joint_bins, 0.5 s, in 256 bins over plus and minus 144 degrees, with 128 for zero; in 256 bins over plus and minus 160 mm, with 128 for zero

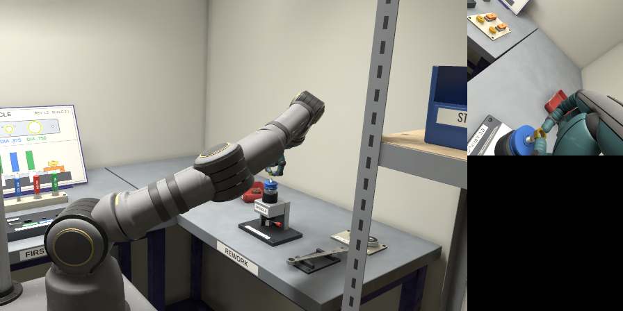R joints 36 65 91 56 -39 82 -54, 567 80 158, 0 0 -100, 20 98 0, 4, tips 14 27 90, 15 48 92, 5 38 53. Torso joints 527. Base. Camera -156 -685 466, 60 77 -24, 80 -60 4

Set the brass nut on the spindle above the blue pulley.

129 128 128 129 128 127 128 0 128 130 128 129 125 126 128 128 128 128 128 128 128
